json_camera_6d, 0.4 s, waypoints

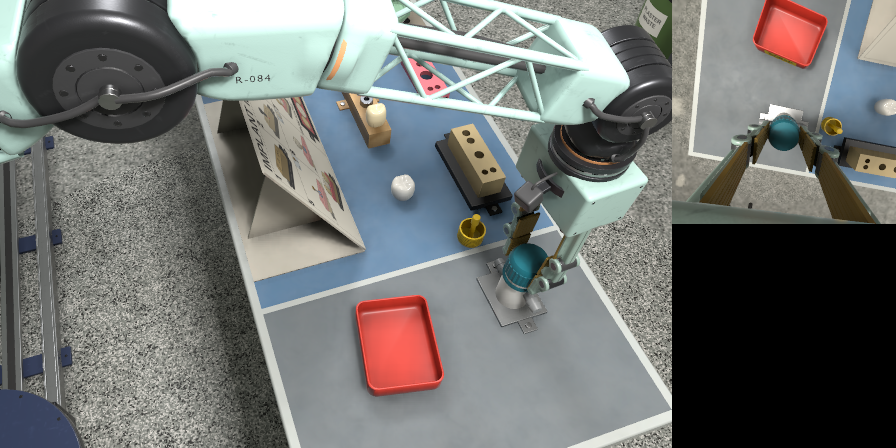R 281 53 871, -1 56 83, -36 -77 52, 58. Camera 858, 1 -56 -83
{"arm": {"position": [0.281, 0.053, 0.871], "rotation": [-0.932, 0.296, -0.211, -0.363, -0.772, 0.522], "gripper": 0.058}}

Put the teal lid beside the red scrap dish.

{"arm": {"position": [0.281, 0.052, 0.869], "rotation": [-0.505, 0.710, -0.490, -0.863, -0.422, 0.279], "gripper": 0.049}}
